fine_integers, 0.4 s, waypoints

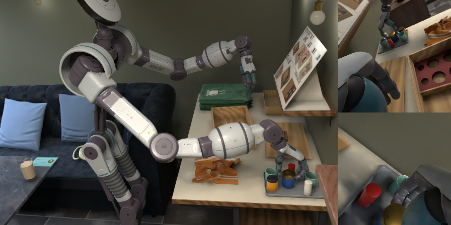R 886 -221 70, -11 -2 -99, 99 8 -11, 50, tips 21 24 153, 30 94 154, 6 95 154. L 717 378 253, 0 0 -100, -37 93 0, 30, tips 21 -33 153, 30 -83 155, 6 -83 155. Base. Camera 677 -1515 1025, -21 87 -44, 98 18 -9
88587,-22071,7010,-20773,-22615,1290,4966,2137,2438,15275,2991,9433,15410,593,9455,15378,71654,37825,25337,5985,-30824,-10,2977,2139,-3319,15309,2982,-8340,15476,589,-8332,15450,0,0,0

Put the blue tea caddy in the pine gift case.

88587,-22076,10691,-20785,-22600,1260,3442,2236,3690,15093,2984,8424,15349,595,8974,15382,71644,37830,25349,5986,-30825,-9,2999,2148,-3303,15312,2979,-8359,15480,591,-8256,15448,2,-4,0
